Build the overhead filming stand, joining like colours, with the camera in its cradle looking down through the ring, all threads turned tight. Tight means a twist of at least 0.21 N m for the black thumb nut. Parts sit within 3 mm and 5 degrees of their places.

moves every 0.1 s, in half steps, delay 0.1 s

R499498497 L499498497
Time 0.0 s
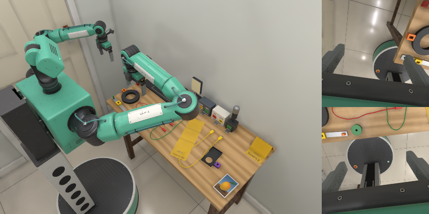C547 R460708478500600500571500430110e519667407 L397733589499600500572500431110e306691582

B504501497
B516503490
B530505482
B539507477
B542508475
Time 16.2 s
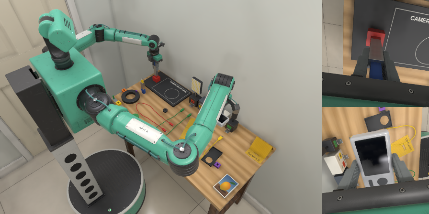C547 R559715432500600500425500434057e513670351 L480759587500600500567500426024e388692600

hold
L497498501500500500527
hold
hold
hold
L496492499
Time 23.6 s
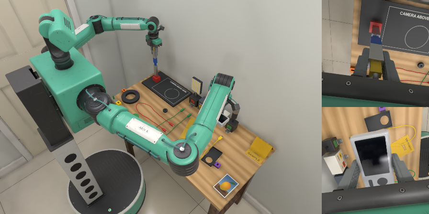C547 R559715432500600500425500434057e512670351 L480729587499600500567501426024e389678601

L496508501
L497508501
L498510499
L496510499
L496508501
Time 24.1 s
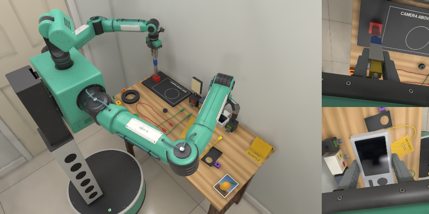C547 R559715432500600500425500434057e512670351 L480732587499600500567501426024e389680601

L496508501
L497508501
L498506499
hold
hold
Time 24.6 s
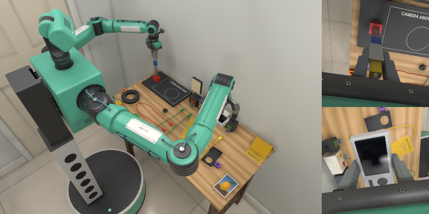C547 R559715432500600500425500434057e513670351 L480734587499600500567501426024e388681601

hold
L497498501
hold
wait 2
L496498499500500500527
hold
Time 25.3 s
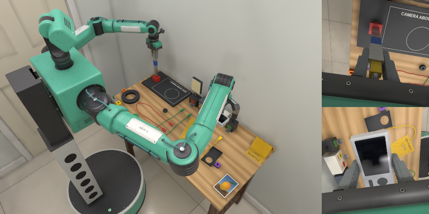C547 R559715432500600500425500434057e513670351 L480734587499600500567501426024e389681601

hold
hold
hold
L497484501
L496462501
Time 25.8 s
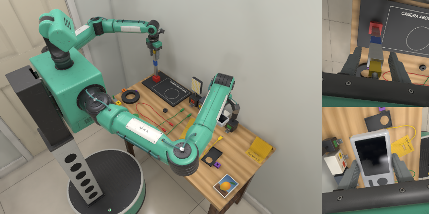C547 R559715432500600500425500434057e513670351 L480734587499600500567501426051e389681601

L489434494498504499500
L480414486498512499497
L459446466500528500500
L435506444500544500500e464504512
L423548436500552500500e452520514
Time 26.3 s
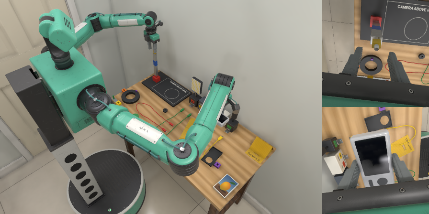C547 R559715432500600500425500434057e513670351 L476719583499600500559500419048e386675602

L423562436500552500500
L426566435498552499500
L428564435498552499497
L426566435499552502500
L426566435500552500500e470530502
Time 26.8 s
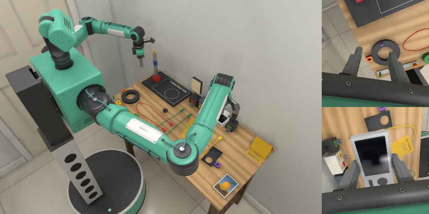C547 R559715432500600500425500434057e513670351 L456735565500600500514500401045e373683606

L428564435498550499500e472528500
L425564437500550500497e474526501
L427564437500550500500
L427564437498552499500
L426564435498552499500
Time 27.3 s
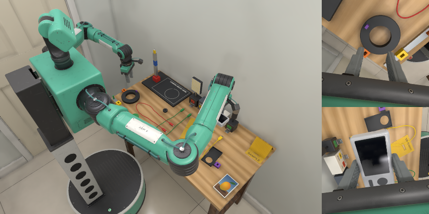C547 R559715432500600500425500434057e513670351 L437753547500600500465500406042e365691606

L428564435500550500500
L432566441500548500500
L439570446500544500500
L456564463500530500500e503532491
L479556482500514500500
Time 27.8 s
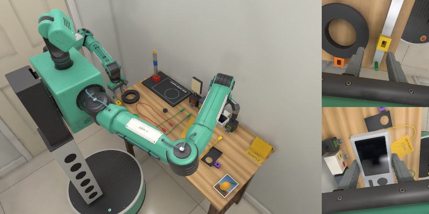C547 R559715432500600500425500434057e513670351 L418771531500600500427500432042e363703603

L493536495
hold
hold
L497514501
L499532502498498499500
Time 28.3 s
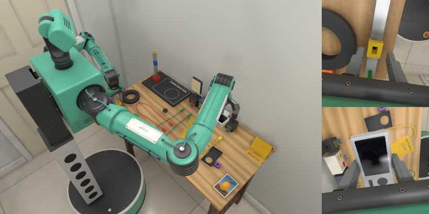C547 R559715432500600500425500434057e513670352 L416780528500600500423500437042e363706602

L499536502
L499532502
L498520499
hold
hold
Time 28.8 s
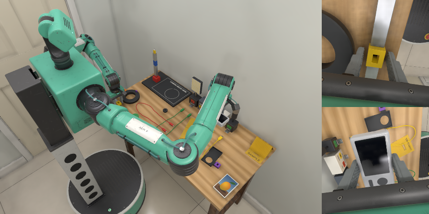C547 R559715432500600500425500434057e513670352 L416788528500600499423500436042e362710601

L497498501500500500460
hold
hold
hold
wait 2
L499476502
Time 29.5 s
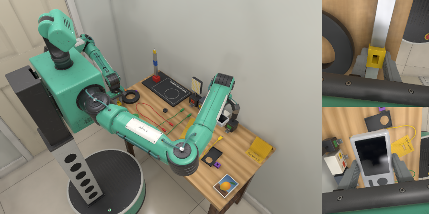C547 R559715432500600500425500434057e513670352 L416788528500600499423499436028e362710601

L502452505
L518430519
L536416535500498500500
L547410547
L552412551e512436513
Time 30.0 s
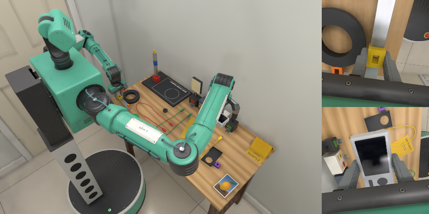C547 R559715432500600500425500434057e513670352 L421774533500600499423500436028e363702603

L554412551e513438511
L555412552500498500500e512446509
L554412551e512446507
L553412553
L554412551501498498500
